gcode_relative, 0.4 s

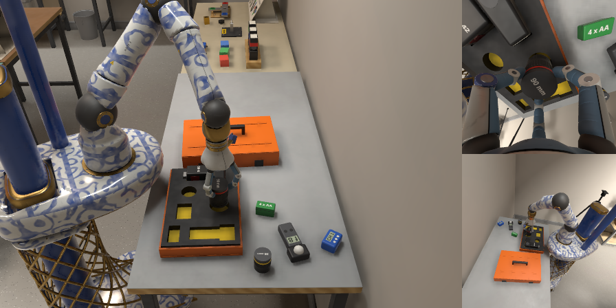R 320 -224 122, -1 0 -100, 7 -100 0, 51, tips 0 -33 146, 29 16 145, -30 17 146. Base. Camera -28 -1009 916, 35 70 -62, 89 -46 -2

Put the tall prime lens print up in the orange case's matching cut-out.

G91 G1 X-0.5 Y-1.4 Z-10.2 A-0.7 B-0.7 C0.0 S35.8
